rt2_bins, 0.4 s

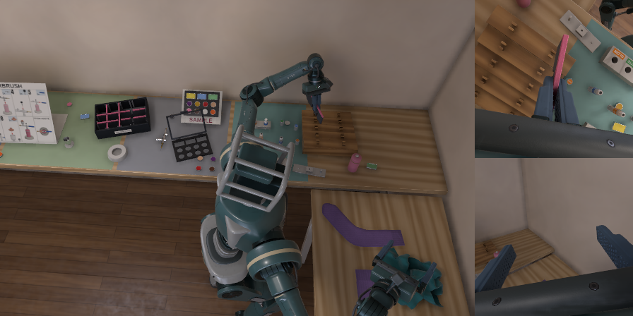R 386 -357 1344, 82 57 -7, 57 -79 24, 110. L 442 441 1074, 3 -40 -91, -100 -8 0, 5. Base. Camera -169 -653 2424, 13 56 -82, 97 -23 -1

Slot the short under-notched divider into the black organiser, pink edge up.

0 128 128 128 128 128 128 0 128 128 128 128 128 128 255 84 146 132
